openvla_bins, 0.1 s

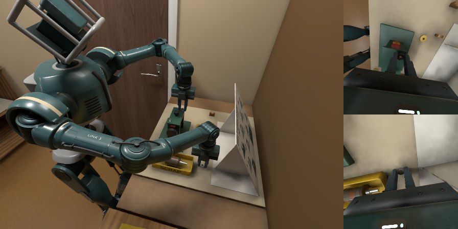R 141 226 821, -2 78 63, 96 18 -20, 18. L 55 -34 921, -2 78 62, 97 18 -19, 18. Base. Camera 715, 2 -78 -63

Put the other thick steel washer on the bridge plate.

128 128 128 128 128 128 22 128 129 129 128 128 128 68 128 128 128
